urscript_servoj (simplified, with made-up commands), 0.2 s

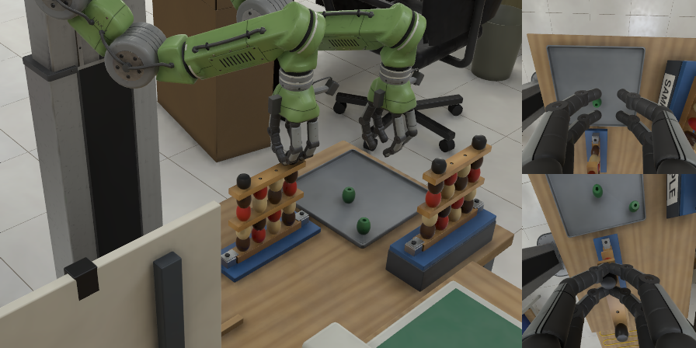R joints -34 17 16 81 118 149 162, 471 63 189, 1 0 -100, 98 -18 1, 0, tips 19 -4 146, 18 6 146, -18 5 146, -18 -5 146. L joints 12 9 18 81 52 -137 -140, 509 293 139, 0 0 -100, 100 1 0, 22, tips 19 19 147, 18 -19 146, -18 -19 147, -18 19 146. Torso joints 847. Base. Camera 1361 -853 1019, -60 57 -57, 67 74 3
right: servoj([-0.5899, 0.2991, 0.2795, 1.4063, 2.0669, 2.6091, 2.8346])
right: rq_move(255)
right: set_thumb([0.019, -0.004, 0.146])
right: set_index([0.018, 0.006, 0.146])
right: set_middle([-0.018, 0.005, 0.146])
right: set_ring([-0.018, -0.005, 0.146])
left: servoj([0.2170, 0.1597, 0.3120, 1.4061, 0.9048, -2.3940, -2.4470])
left: rq_move(211)
left: set_thumb([0.019, 0.019, 0.147])
left: set_index([0.018, -0.019, 0.146])
left: set_middle([-0.018, -0.019, 0.147])
left: set_ring([-0.018, 0.019, 0.146])
set_torso([0.847])
set_base([0.000, 0.000, 0.0000])

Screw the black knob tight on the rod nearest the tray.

right: servoj([-0.5903, 0.2983, 0.2866, 1.4017, 2.0619, 2.6151, 2.8126])
right: set_thumb([0.019, -0.012, 0.145])
right: set_index([0.018, 0.011, 0.145])
right: set_middle([-0.018, 0.011, 0.145])
right: set_ring([-0.018, -0.011, 0.145])
left: rq_move(212)
left: set_thumb([0.019, 0.018, 0.147])
left: set_index([0.018, -0.018, 0.146])
left: set_middle([-0.018, -0.019, 0.146])
left: set_ring([-0.018, 0.018, 0.146])
